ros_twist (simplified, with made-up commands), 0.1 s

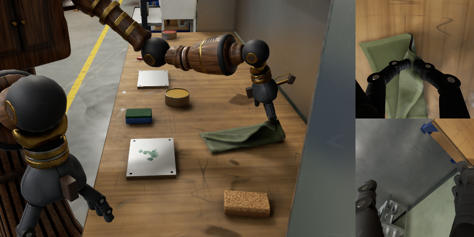R 699 -237 181, 0 0 -100, 0 100 0, 126, tips 0 -75 145, 23 74 147, 0 74 147, -23 74 147. L 692 496 92, 22 23 -95, 67 -74 -3, 2, tips 0 7 143, 23 -103 128, 0 -13 145, -23 -104 128. Camera 1120 -424 614, -59 66 -47, 74 67 0

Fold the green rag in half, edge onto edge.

right_twist: {linear: {x: 0.000, y: 0.000, z: 0.000}, angular: {x: 0.00, y: 0.00, z: 0.00}}
right_gripper: {position: 0.126}
right_thumb: {thumb_x: 0.000, thumb_y: 0.000, thumb_z: 0.000}
right_index: {index_x: 0.000, index_y: 0.000, index_z: 0.000}
right_middle: {middle_x: 0.000, middle_y: 0.000, middle_z: 0.000}
right_ring: {ring_x: 0.000, ring_y: 0.000, ring_z: 0.000}
left_twist: {linear: {x: -0.105, y: 0.129, z: -0.005}, angular: {x: -0.04, y: 0.11, z: -0.50}}
left_gripper: {position: 0.000}
left_thumb: {thumb_x: 0.000, thumb_y: 0.000, thumb_z: 0.000}
left_index: {index_x: 0.000, index_y: 0.000, index_z: 0.000}
left_middle: {middle_x: 0.000, middle_y: 0.000, middle_z: 0.000}
left_ring: {ring_x: 0.000, ring_y: 0.000, ring_z: 0.000}
